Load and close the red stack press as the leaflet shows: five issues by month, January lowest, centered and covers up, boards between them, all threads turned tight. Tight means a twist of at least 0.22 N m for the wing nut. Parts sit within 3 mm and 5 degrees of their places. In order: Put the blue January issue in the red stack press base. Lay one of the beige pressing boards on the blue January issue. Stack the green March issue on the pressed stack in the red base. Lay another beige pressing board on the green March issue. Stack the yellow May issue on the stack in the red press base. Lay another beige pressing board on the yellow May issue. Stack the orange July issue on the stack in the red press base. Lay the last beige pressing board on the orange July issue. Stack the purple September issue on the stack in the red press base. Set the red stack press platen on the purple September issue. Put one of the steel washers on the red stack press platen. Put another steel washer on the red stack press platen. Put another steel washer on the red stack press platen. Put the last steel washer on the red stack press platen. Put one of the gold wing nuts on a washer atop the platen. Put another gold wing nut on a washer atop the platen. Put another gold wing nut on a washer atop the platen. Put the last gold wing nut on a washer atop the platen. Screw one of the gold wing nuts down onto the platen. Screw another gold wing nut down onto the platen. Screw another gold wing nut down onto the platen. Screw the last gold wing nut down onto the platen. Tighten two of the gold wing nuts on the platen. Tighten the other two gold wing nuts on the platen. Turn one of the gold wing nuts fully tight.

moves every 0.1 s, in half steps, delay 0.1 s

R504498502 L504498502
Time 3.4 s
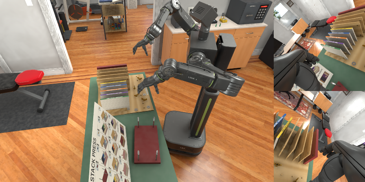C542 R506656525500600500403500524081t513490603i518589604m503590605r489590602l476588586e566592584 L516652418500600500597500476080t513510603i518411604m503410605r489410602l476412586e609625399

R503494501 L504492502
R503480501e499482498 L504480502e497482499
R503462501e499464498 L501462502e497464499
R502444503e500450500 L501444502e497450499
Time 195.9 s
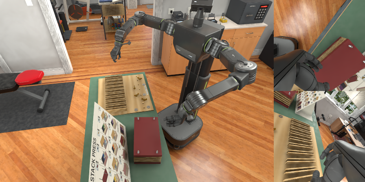C542 R460677535500600500451500413018t513518590i514560591m505536562r492534556l482533550e506624621 L536672382408538505461408490034t512484604i517438606m504438605r489437602l477435592e631620415

L417408542577438574500e511512498
L426394529595426576500e516514499
L443392508611416575500e516512499
L465402490626408568500e519514500
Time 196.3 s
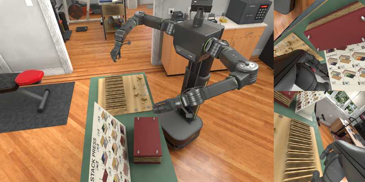C542 R460677535500600500451500413018t513518590i514560591m505536562r492534556l482533550e506624621 L521656388403502476513419442034t512484604i517438606m504438605r489437602l477435592e633621415

L490428471639404560500e519516500
L514462462647400550500
R503498501 L534502464653400536500
L551540479654404524500e522520500
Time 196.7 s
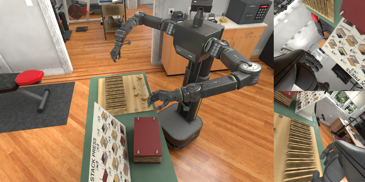C542 R460677535500600500451500413018t513518590i514560591m505536562r492534556l482533550e506624621 L520645382431514429570492429034t512484604i517438606m504438605r489437602l477435592e637622415

L563570504651408511500e520516501
L571592532642416498500e520518501
L574596562630424487500e516512502
L574588581617436478500
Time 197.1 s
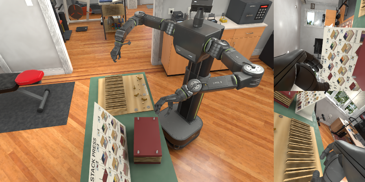C542 R460677535500600500451500413018t513518590i514560591m505536562r492534556l482533550e506624621 L531658383467573441593535491034t512484604i517438606m504438605r489437602l477435592e641625415

L570576588600446473500
L563560585582458473500
L554542575563468476500
L540526558545480480500
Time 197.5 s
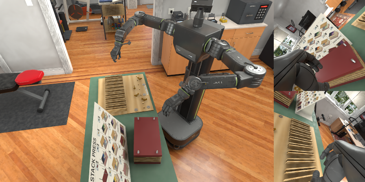C542 R460677535500600500451500413018t513518590i514560591m505536562r492534556l482533550e506624621 L543672398492599485592513536034t512484604i517438606m504438605r489437602l477435592e644626416

L526514536526488488500
hold
L504500507505498497500
hold
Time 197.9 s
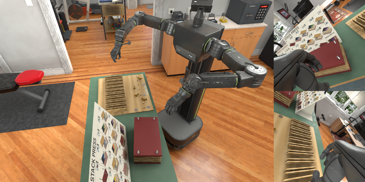C542 R460677535500600500451500413018t513518590i514560591m505536562r492534556l482533550e506624621 L548675404499600500590501543034t512484604i517438606m504438605r489437602l477435592e645626416

hold
hold
L503498501
R501490502e498486497 L503490501e497494499
R501474502e498470497 L503474501e497478499
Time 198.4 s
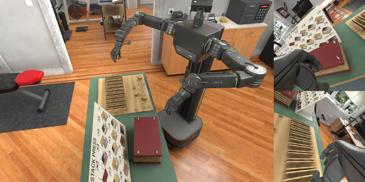C542 R460677535500600500451500413018t513518590i514560591m505536562r492534556l482533550e506624621 L547675404500600500590500543034t512484604i517438606m504438605r489437602l477435592e644626416

R503454501e498452497 L503456501e497458499
R503442501e498444497 L503444501e497446499
R504440502e498442497 L501440502e497442499
R503448501e498446497 L501446502e497446499
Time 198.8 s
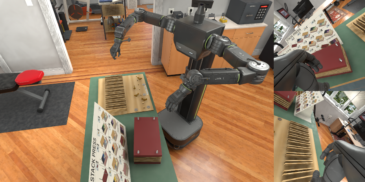C542 R460670535500600500451500413018t513518590i514560591m505536562r492534556l482533550e506618621 L548667404500600500590500543034t512484604i517438606m504438605r489437602l477435592e644620416

R501464502e498460497 L501462502e497460499
hold
R501492502
hold
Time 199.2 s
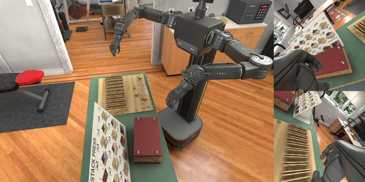C542 R460664535500600500451500413018t513518590i514560591m505536562r492534556l482533550e506610621 L547661404500600500590500543034t512484604i517438606m504438605r489437602l477435592e644613416

hold
B501502500
B503508497
B506517493
B510526489
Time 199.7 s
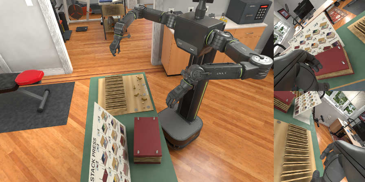C542 R460664535500600500451500413018t513518590i514560591m505536562r492534556l482533550e507610620 L547661404500600500590500543034t512484604i517438606m504438605r489437602l477435592e644613414

B513535486
B516543483
B519549480
B522554477
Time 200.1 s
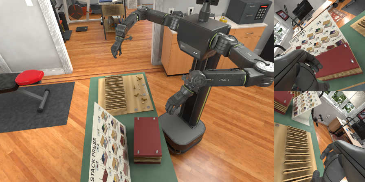C542 R463664526500600500447500415018t513518590i514560591m505536562r492534556l482533550e514610609 L545661391500600500592500539034t512484604i517438606m504438605r489437602l477435592e643613398

B523558476
B524561475
B525563474
B525563474
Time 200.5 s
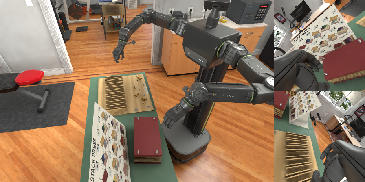C542 R468664510500600500441500419018t513518590i514560591m505536562r492534556l482533550e525610590 L540661370500600500595500533034t512484604i517438606m504438605r489437602l477435592e638613370

B524561475
B523558476
B521553478
B519547480
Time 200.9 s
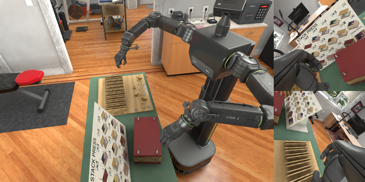C542 R473664493500600500435500424018t513518590i514560591m505536562r492534556l482533550e535610568 L534662348500600501597500525034t512484604i517438606m504438605r489437602l477435592e631613341

R502500506 B516541483
B513534486
B509525490
B505515494
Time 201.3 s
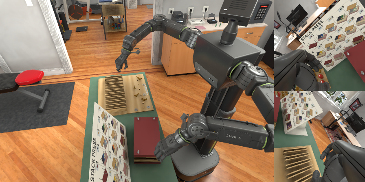C542 R475664481500600500431500427018t513518590i514560591m505536562r492534556l482533550e541610554 L528662333500600501598500520034t512484604i517438606m504438605r489437602l477435592e625613321

hold
hold
hold
hold
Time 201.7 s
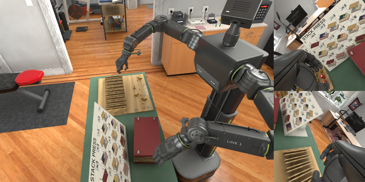C542 R476664479500600500431500428018t513518590i514560591m505536562r492534556l482533550e542611551 L527661330500600500598500519034t512484604i517438606m504438605r489437602l477435592e623613317

hold
hold
hold
hold
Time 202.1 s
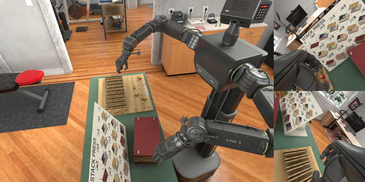C542 R475664479500600500431500428018t513518590i514560591m505536562r492534556l482533550e542610550 L527661331500600500598500519034t512484604i517438606m504438605r489437602l477435592e623613317

hold
hold
hold
hold
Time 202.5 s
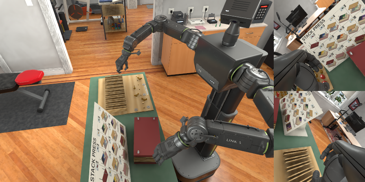C542 R475664480500600500431500428018t513518590i514560591m505536562r492534556l482533550e542610550 L527661331500600500598500519034t512484604i517438606m504438605r489437602l477435592e623613317

hold
R506506498501498502500
R510526493503494501500
R520554482507490500500e486516490
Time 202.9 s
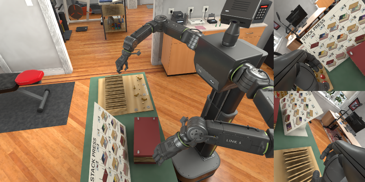C542 R476665479499600500431500428018t513518590i514560591m505536562r492534556l482533550e542610550 L527661331500600500598500519034t512484604i517438606m504438605r489437602l477435592e623613317

R532584472510482501500e480526484
R550612460511476502500e476542482
R569632452511468502500e477554479 Le499504498
R591642445508464502500e481568479
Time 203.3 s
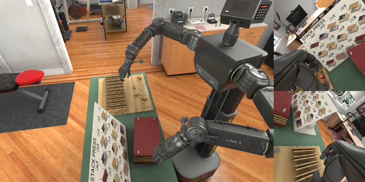C542 R481680474499600506439504421018t513518590i514560591m505536562r492534556l482533550e539614548 L527661331500600500598500519034t512484604i517438606m504438605r489437602l477435592e623613317

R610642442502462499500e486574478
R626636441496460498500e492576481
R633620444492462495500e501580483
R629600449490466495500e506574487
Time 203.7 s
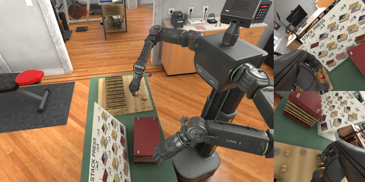C542 R499704464497600508459506409018t513518590i514560591m505536562r492534556l482533550e537626545 L527661331500600500598500519034t512484604i517438606m504438605r489437602l477435592e623613317

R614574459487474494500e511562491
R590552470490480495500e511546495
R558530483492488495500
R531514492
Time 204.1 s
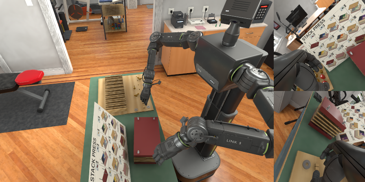C542 R518717457500600502474501404018t513518590i514560591m505536562r492534556l482533550e538637543 L527661331500600500598500519034t512484604i517438606m504438605r489437602l477435592e623613317

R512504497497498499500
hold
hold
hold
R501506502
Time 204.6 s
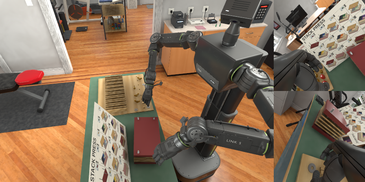C542 R520718456500600500475500403018t513518590i514560591m505536562r492534556l482533550e539639543 L527661331500600500598500519034t512484604i517438606m504438605r489437602l477435592e623613317

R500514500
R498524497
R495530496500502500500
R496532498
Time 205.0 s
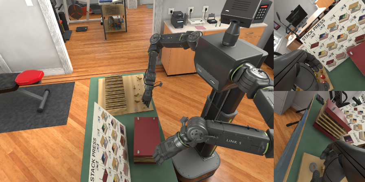C542 R519721455500600500475500403018t513518590i514560591m505536562r492534556l482533550e538640542 L527661331500600500598500519034t512484604i517438606m504438605r489437602l477435592e623613317

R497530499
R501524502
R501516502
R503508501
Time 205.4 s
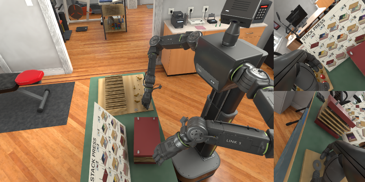C542 R519726455500600500474500403018t513518590i514560591m505536562r492534556l482533550e538643540 L527661331500600500598500519034t512484604i517438606m504438605r489437602l477435592e623613317

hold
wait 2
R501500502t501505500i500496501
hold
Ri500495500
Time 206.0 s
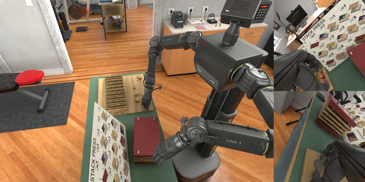C542 R519727455500600500474500403017t513519590i514560591m505536562r492534556l482533550e538644540 L527661331500600500598500519034t512484604i517438606m504438605r489437602l477435592e623613317

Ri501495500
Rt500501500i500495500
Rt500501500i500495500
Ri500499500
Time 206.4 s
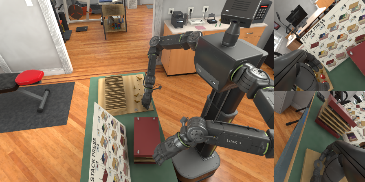C542 R519727455500600500474500403010t514523590i514555592m505536562r492534556l482533550e538644540 L527661331500600500598500519034t512484604i517438606m504438605r489437602l477435592e623613317

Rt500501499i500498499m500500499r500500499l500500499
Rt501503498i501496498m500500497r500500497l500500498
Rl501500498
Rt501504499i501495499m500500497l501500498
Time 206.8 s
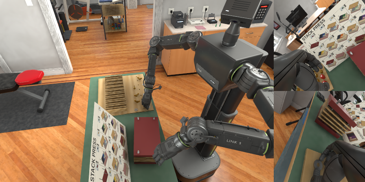C542 R519727455500600500474500403010t514523590i515554591m505536561r492534555l482533550e538644540 L527661331500600500598500519034t512484604i517438606m504438605r489437602l477435592e623613317

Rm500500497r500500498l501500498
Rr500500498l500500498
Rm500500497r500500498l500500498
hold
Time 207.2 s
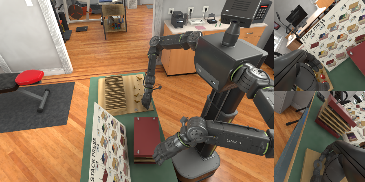C542 R519727455500600500474500403010t514523591i515554592m505536557r492534551l482533547e538644540 L527661331500600500598500519034t512484604i517438606m504438605r489437602l477435592e623613317

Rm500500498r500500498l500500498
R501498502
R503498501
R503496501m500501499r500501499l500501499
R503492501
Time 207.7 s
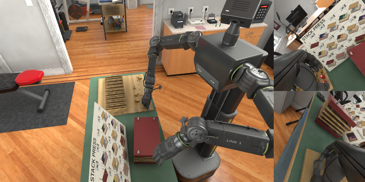C542 R519726455500600500474500403010t514523591i515554592m505536555r492534549l482533545e538644540 L527661331500600500598500519034t512484604i517438606m504438605r489437602l477435592e623613317

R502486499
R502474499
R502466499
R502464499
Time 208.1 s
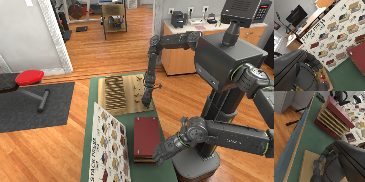C542 R519724455500600500474500403010t515523591i515553592m505537554r492535549l482534544e538643540 L527661331500600500598500519034t512484604i517438606m504438605r489437602l477435592e623613317

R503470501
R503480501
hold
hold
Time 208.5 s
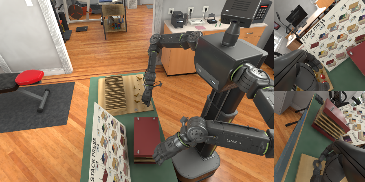C542 R519719455500600500474500403010t515523591i515553592m505537554r492535549l482534544e538641542 L527661331500600500598500519034t512484604i517438606m504438605r489437602l477435592e623613317

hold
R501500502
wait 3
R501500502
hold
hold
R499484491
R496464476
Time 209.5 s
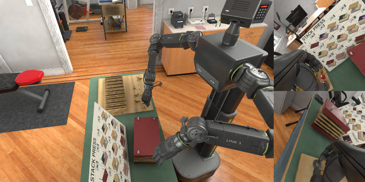C542 R519719455500600500474500403010t515523591i515553592m505537554r492535549l482534544e538640542 L527661331500600500598500519034t512484604i517438606m504438605r489437602l477435592e623613317

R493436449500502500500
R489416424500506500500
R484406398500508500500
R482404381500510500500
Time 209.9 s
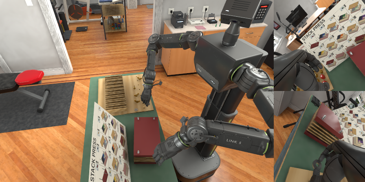C542 R517708445500600500472500404010t515523591i515553592m505537554r492535549l482534544e535639539 L527661331500600500598500519034t512484604i517438606m504438605r489437602l477435592e623613317

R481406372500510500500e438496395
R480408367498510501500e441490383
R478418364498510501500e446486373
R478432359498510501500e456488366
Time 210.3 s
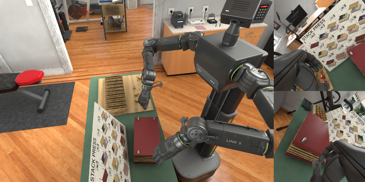C542 R513693423501600500467500406010t515523591i515553592m505537554r492535549l482534544e525639522 L527661331500600500598500519034t512484604i517438606m504438605r489437602l477435592e623613317

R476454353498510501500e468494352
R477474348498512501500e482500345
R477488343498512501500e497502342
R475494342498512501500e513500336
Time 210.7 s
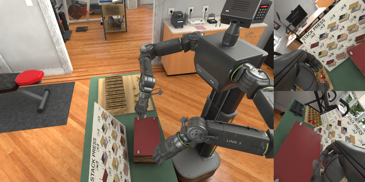C542 R508685397501600500461501408010t515523591i515553592m505537554r492535549l482534544e518637498 L527661330500600500598500519034t512484604i517438606m504438605r489437602l477435592e623613317

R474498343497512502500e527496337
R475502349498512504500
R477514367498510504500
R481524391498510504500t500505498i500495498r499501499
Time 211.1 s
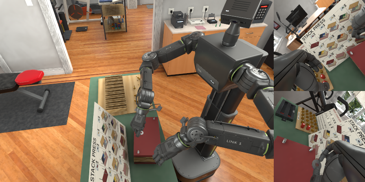C542 R503685370502600500455501411010t515523591i515553592m505537554r492535549l482534544e521637469 L527661330500600500598500519034t512484604i517438606m504438605r489437602l477435592e623613317

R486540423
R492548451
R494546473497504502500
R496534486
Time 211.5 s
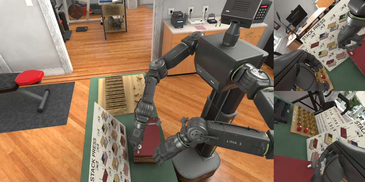C542 R501692356501600500452501412009t515523591i515553592m505537554r491535548l482534544e531638450 L527661330500600500598500519034t512484604i517438606m504438605r489437602l477435592e623613317

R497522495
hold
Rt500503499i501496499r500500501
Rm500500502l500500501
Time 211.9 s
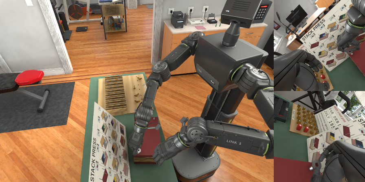C542 R500695354501600499451500413009t515523591i515553592m505537554r491535548l482534544e535639446 L527661330500600500598500519034t512484604i517438606m504438605r489437602l477435592e623613317

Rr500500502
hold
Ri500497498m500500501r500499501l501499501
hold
